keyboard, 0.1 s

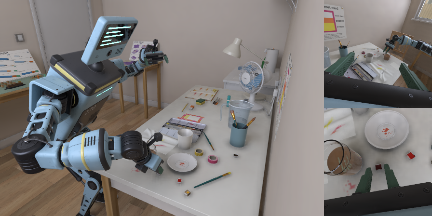R -26 535 652, 35 82 45, 79 0 -61, 30. L -30 231 1235, 21 19 -96, -98 6 -20, 110. Base. Camera 573, 0 39 92, 100 1 0

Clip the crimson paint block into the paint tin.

R> d3 f6 w4
